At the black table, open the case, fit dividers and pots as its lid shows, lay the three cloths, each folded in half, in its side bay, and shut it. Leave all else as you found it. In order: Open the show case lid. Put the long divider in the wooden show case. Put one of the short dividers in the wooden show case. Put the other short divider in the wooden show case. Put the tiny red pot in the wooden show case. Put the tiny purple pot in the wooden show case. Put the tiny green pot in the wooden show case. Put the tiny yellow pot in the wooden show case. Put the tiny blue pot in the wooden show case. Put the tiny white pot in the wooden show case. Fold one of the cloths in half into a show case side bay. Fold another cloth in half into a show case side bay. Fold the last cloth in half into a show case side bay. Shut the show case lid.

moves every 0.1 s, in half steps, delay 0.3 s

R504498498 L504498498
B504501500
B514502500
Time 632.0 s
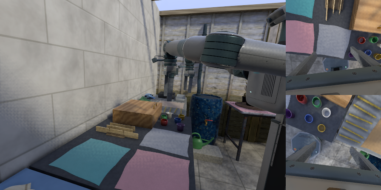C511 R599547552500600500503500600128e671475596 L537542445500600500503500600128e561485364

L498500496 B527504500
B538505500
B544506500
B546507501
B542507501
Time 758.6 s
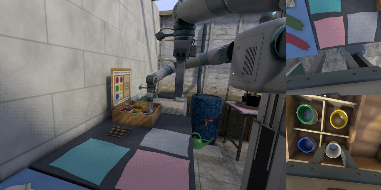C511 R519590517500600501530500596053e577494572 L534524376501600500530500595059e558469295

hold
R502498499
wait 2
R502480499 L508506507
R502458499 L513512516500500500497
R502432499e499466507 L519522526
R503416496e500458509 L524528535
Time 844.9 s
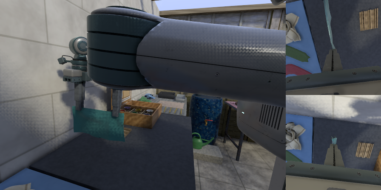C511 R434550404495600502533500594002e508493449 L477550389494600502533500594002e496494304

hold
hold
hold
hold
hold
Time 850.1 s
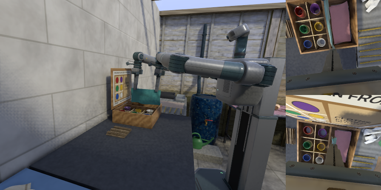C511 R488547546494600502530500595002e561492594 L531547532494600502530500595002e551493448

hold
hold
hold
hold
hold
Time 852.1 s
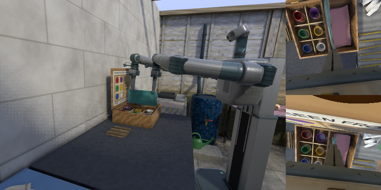C511 R481551549494600502530500595002e559494590 L525551535494600501530500595002e551495453

R499536485 L499536485
R498536483 L499536482
R497536481 L498536480
R497534481 L498536480
R498534483 L498534483
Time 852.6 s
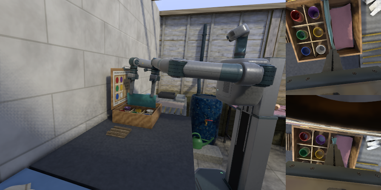C511 R480559548494600502530500595002e559498588 L523559534493600502530500595002e551499451

R501534493 L501534493
R505532504 L505532504
R509530516 L509530516
R511528524 L511526524
R513526527 L513526527
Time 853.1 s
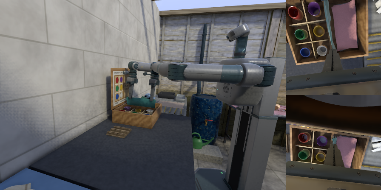C511 R479567544494600502530500595002e558502585 L522567531493600502530500595002e550504448

R512524530 L511524528
R512522530 L511524528
R511522528 L511522528
R512524530 L513524527
R513524527 L514524529
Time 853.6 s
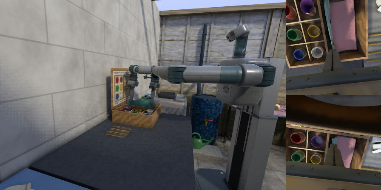C511 R480573549493600502530500595002e559506591 L524573536493600502530500595002e551508452

R514522529 L514524529
R512522530 L512522530
R512522530 L512522530
R512524530 L512522530
R512522530 L511522528
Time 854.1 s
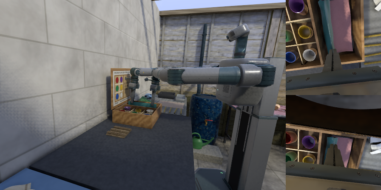C511 R482579556493600502530500595002e561509597 L526579542493600502530500595002e552511459

R512522530 L514522529
R512522530 L513524527
R513524527 L514524529
R513524527 L511524528
R511524528 L510524527
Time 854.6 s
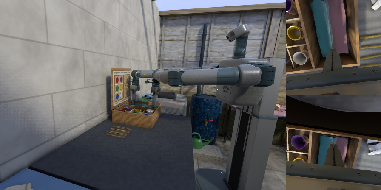C511 R484584563493600502530500595002e564512602 L528584549493600502530500595002e554514465

R513524527 L513526527
R512524526 L512526526
R511524524 L511524524
R510522522 L510520522
R508516519 L507516517
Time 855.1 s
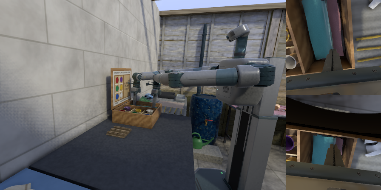C511 R486589568493600502530500595002e567515607 L529589555493600502530500595002e556517472

R507512512 L507512512
R504504507 L506506506
hold
hold
R502498499
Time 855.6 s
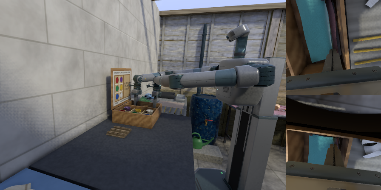C511 R488594574493600502530500595002e569517610 L531594560493600502530500595002e558519477

hold
hold
R502496499501500502516 L502498499500500500516
hold
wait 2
R503498496
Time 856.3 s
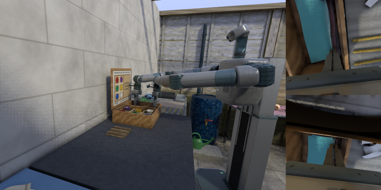C511 R488595574493600502530500595005e569517610 L531595560493600502530500595002e559520477

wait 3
R504496498 L503496496
R504490498e495494491 L503490496e500500500
R502476499e495482491 L503476496e501486502
R502458499e495466491 L504460498e501470502
R504442498e495456491 L504442498e501454502
R504438498e495450491 L504440498e502450504
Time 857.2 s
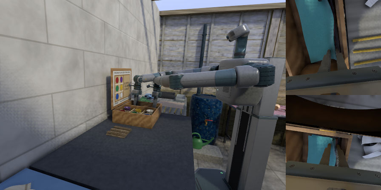C511 R488595574493600502530500595018e569517611 L531595561493600502530500595018e559520477

R504438498e495448491 L501438497e502446504
R504444498e495448491 L501444497e502448504
R503446496e495452491 L502446499e502450504
R501450497e495456491 L502450499e502454504
R502456499e494462489 L502456499e502460504
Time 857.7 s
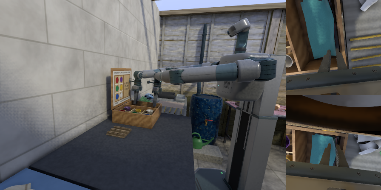C511 R488584574493600502530500595018e569507611 L531584560493600502530500595018e558511477

R504456498e495462491 L504456498e502462504
R504458498e495464491 L504458498e502462504
R504458498e495464491 L504458498e502464504
R504458498e494466489 L501460497e502464504
R504458498e494464489 L501458497e502462504
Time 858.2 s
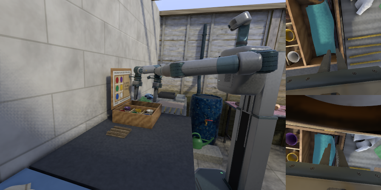C511 R488574574493600502530500595018e569497611 L531574560493600502530500595018e558500477

R504464498e496466489 L501464497e504464503
R501476497e496474489 L504476498e505476504
hold
hold
R502496499
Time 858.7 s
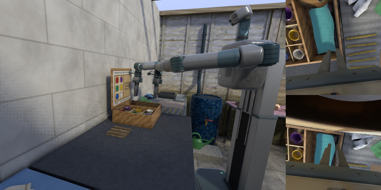C511 R488567574493600502530500595018e569489611 L531567561493600502530500595018e558492477

hold
hold
hold
R506472499501500502511 L507486476
R511448499502500504528 L511474453
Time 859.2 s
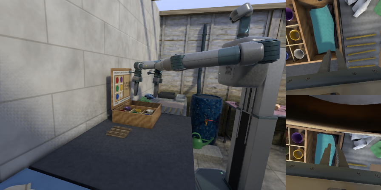C511 R488565574493600502530500595018e569487610 L531565561493600502530500595018e559491477

R512418498503500505500 L515460428
R515398499504500507540 L520452412503500501500
R516382500502500508540 L523448396
R517376502502498508525 L526450388502498499500
R516386505502500508500 L529456382
